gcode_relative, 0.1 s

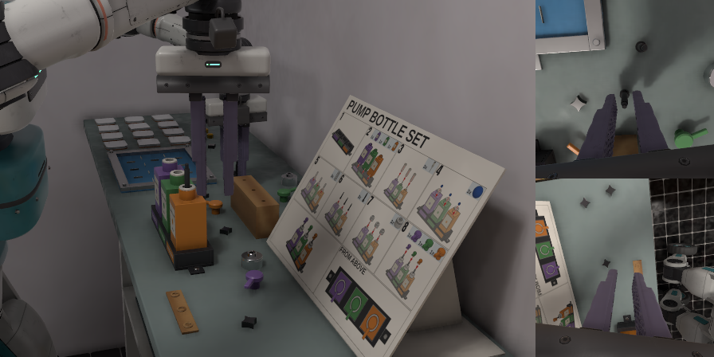R 390 -320 229, 0 0 -100, -99 14 0, 21. L 493 247 42, 0 0 -100, 98 22 0, 23. Base. Camera 307 -1092 509, 18 93 -33, 98 -18 2

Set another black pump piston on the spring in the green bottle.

T2 G91 G1 X0.1 Y0.0 Z-0.4 A0.0 B0.0 C0.0 S0.0
